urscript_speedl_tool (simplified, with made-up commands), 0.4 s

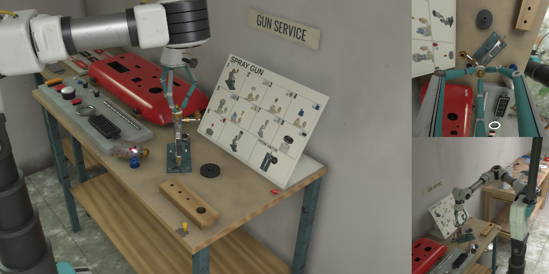R -92 646 1184, 0 100 0, -96 0 -28, 28, tips 0 -20 199, 18 10 200, -18 10 200. Base. Camera 814, 0 54 84, 100 0 0

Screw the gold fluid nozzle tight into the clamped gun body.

speedl(in_tool([-0.002, 0.001, -0.001, 0.00, 0.00, -1.59]), a=5)
rq_move(214)
set_thumb([0.000, 0.000, 0.000])
set_index([0.000, 0.000, 0.000])
set_middle([0.000, 0.000, 0.000])
set_base([0.000, 0.000, 0.000])
